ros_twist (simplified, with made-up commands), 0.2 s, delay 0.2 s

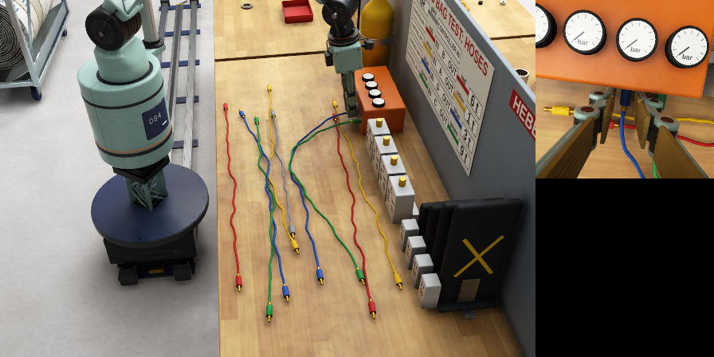R 811 182 859, 11 8 -99, 58 -82 0, 27. Base. Camera 1419 -1261 1895, -41 64 -65, 86 51 -4

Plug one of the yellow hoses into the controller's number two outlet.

twist: {linear: {x: -0.019, y: -0.013, z: 0.049}, angular: {x: 0.00, y: 0.00, z: 0.39}}
gripper: {position: 0.027}
cmd_vel: {linear: {x: 0.000, y: 0.000}, angular: {z: 0.00}}
